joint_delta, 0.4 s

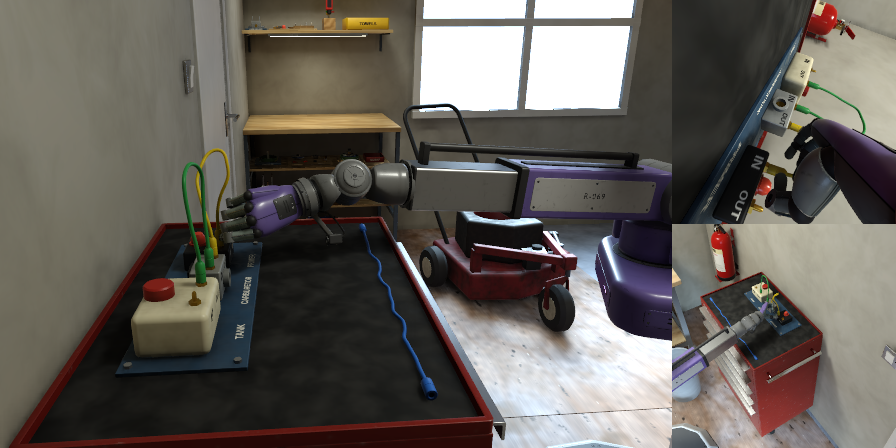R joints -31 95 174 31 -21 -104, 786 464 63, 94 7 -34, -3 99 10, 8, tips 18 29 104, 18 67 105, 6 36 86, -9 32 79, -19 33 71. Torso joints 536. Camera 334 1229 363, 30 -90 -31, -95 -32 -1

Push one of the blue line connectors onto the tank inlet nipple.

R453518478253477833501t499500500i500500500m500500500r500500500l501500500
